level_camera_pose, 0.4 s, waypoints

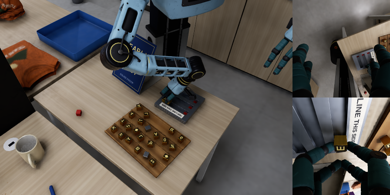R 90 782 708, -42 89 16, -62 -15 -77, 16, tips 19 -17 130, 19 15 131, -19 6 127, -19 -6 127. L 442 475 580, 0 100 0, -88 0 -48, 112, tips 19 66 131, 19 -66 131, -19 -66 131, -19 66 131. Base. Camera 836, 0 75 67, 100 0 0
R523696427458589516438485423016t500500500i500500500m500500500r500500500 L610619395500600500412500452112t500500500i500500500m500500500r500500500 B500500500

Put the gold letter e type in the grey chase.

R522697427465591524437497422002t500513495i500477490m500489495r500510494
